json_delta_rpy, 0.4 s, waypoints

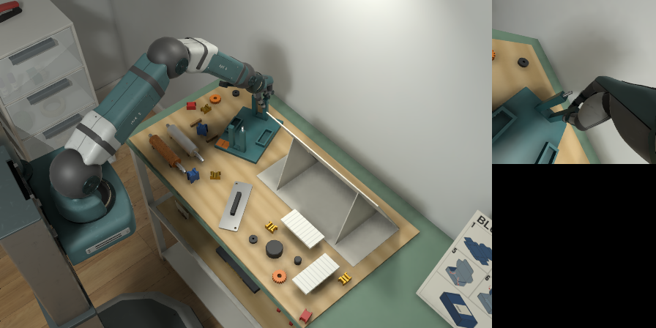R 722 204 102, 7 -13 -99, 89 47 0, 1, tips 17 34 124, 16 56 125, 6 45 63. Base. Camera -34 -896 1467, 32 53 -78, 84 -55 -2

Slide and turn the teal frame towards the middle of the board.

{"arm": {"position": {"x": -0.5, "y": -0.1, "z": 1.8}, "rotation": {"roll": 0.1, "pitch": 0.1, "yaw": 0.0}, "grip": 0.12, "thumb": {"thumb_x": -0.4, "thumb_y": -8.8, "thumb_z": 0.3}, "index": {"index_x": -0.8, "index_y": 9.8, "index_z": 0.4}, "middle": {"middle_x": 0.0, "middle_y": -0.5, "middle_z": 2.5}}, "base": {"forward": -0.1, "left": 0.0, "turn_left": 0.0}}
